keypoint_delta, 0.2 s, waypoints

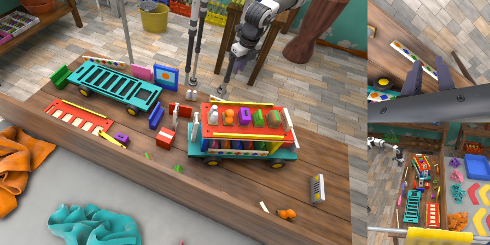R 263 551 659, 1 100 0, 86 -1 51, 23. Base. Camera 721, 5 82 57, 100 -6 0

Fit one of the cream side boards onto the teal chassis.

R469543472508499488491500509
